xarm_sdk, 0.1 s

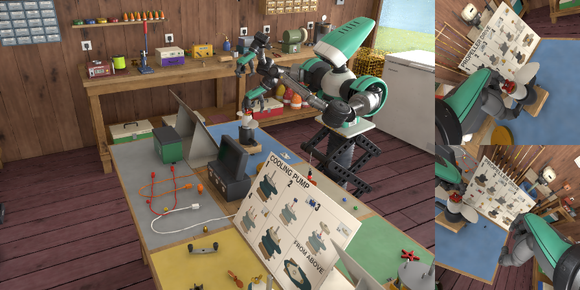R 496 -232 1141, -1 0 -100, 100 2 -1, 25, tips 16 19 107, 17 75 108, 6 44 74, -10 40 66, -21 39 59. L 559 -19 1040, -1 1 -100, -88 47 1, 48, tips 15 -4 124, 12 -90 125, 6 -44 75, -10 -40 66, -21 -39 59. Base. Camera 1312 1341 1657, -34 -82 -46, -92 39 -1
right.set_servo_cartesian([495.6, -232.0, 1141.5, -179.7, 0.0, 91.1])
right.set_gripper_position(221)
right.move_thumb(16.2, 19.2, 106.8)
right.move_index(16.6, 74.6, 108.0)
right.move_middle(6.1, 43.6, 74.3)
right.move_ring(-9.8, 40.3, 65.8)
right.move_little(-21.0, 39.4, 59.5)
left.set_servo_cartesian([559.3, -19.4, 1039.8, 179.4, 0.0, -118.2])
left.set_gripper_position(422)
left.move_thumb(15.1, -4.2, 124.0)
left.move_index(12.3, -90.2, 124.6)
left.move_middle(6.0, -43.6, 74.6)
left.move_ring(-9.8, -40.1, 65.8)
left.move_little(-21.1, -39.0, 59.2)
base.move(0.0, 0.0, 0.0)

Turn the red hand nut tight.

right.set_servo_cartesian([494.9, -232.7, 1141.8, -179.7, 0.0, 91.1])
right.move_thumb(16.1, 19.2, 106.8)
right.move_index(16.6, 75.5, 108.1)
right.move_middle(6.1, 43.7, 73.8)
right.move_ring(-9.8, 40.3, 65.9)
right.move_little(-20.7, 39.5, 59.5)
left.set_servo_cartesian([543.3, -31.2, 1039.4, 179.5, 0.0, -118.5])
left.set_gripper_position(431)
left.move_thumb(15.4, -3.3, 124.1)
left.move_index(14.3, -93.2, 124.6)
left.move_middle(6.0, -43.3, 73.9)
left.move_ring(-9.9, -40.2, 65.6)
left.move_little(-20.8, -39.0, 59.2)
base.move(-0.2, -0.2, 0.0)
